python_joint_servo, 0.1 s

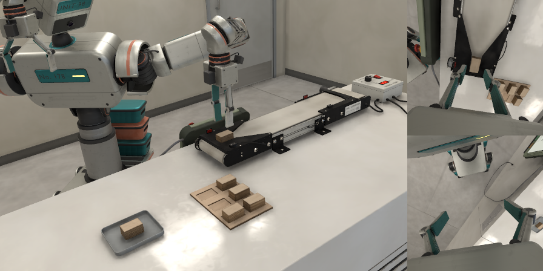R joints 145 10 -75 99 -91 127 -125, 343 6 1154, 0 0 -100, 0 100 0, 144. L joints 70 114 -41 112 -115 125 96, 337 628 988, 0 0 -100, 71 71 0, 50. Torso joints 175. Camera 1432 829 1485, -87 -21 -44, -20 98 -8
right.servo_j([2.533, 0.166, -1.312, 1.725, -1.586, 2.208, -2.189])
right.gripper.move(0.144)
left.servo_j([1.227, 1.994, -0.717, 1.951, -2.001, 2.182, 1.681])
left.gripper.move(0.050)
torso.move(0.175)

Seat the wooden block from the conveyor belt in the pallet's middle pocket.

left.servo_j([1.242, 1.993, -0.744, 1.961, -1.998, 2.162, 1.695])
